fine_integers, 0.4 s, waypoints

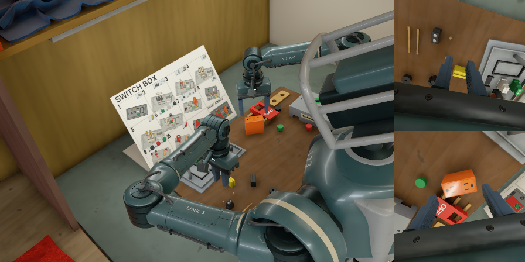R 537 -244 106, 0 0 -100, 64 77 0, 76. L 415 52 84, 1 0 -100, 100 3 1, 24. Base. Camera -182 577 957, 61 -47 -64, -68 -72 -12
53709,-24425,10580,10763,29508,24,7596,41548,5205,8365,21819,22493,93,2414,0,0,0

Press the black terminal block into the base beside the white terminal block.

53703,-24404,10511,10762,29503,18,7596,36504,7393,7666,22114,22283,-14,2414,-9,10,3
